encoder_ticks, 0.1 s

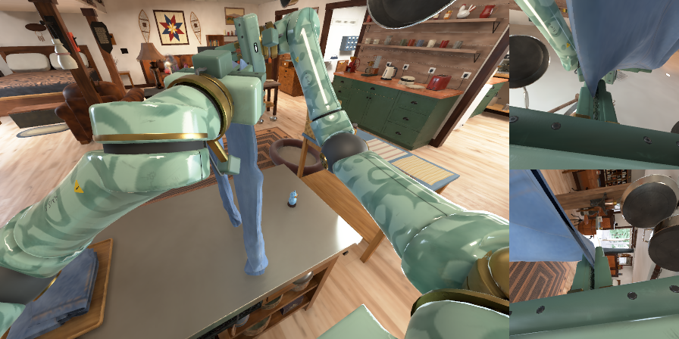R joints 77 23 -14 69 123 -102 -98, 585 -157 1569, 34 91 -23, 0 25 97, 4. L joints 74 -4 -58 118 30 -89 -100, 398 -161 1566, 73 -67 9, 68 74 0, 4. Torso joints 563. Base. Head -26 37. Camera 95 -34 1621, 72 -35 -60, -44 -90 0
2921,2307,1893,2835,3451,885,937,4,2893,2003,1383,3392,2394,1037,908,4,563,0,0,2048,1754,2470

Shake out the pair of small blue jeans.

3019,2339,1887,2716,3521,805,939,0,2974,1901,1397,3259,2403,1044,911,0,563,0,0,2048,1756,2470
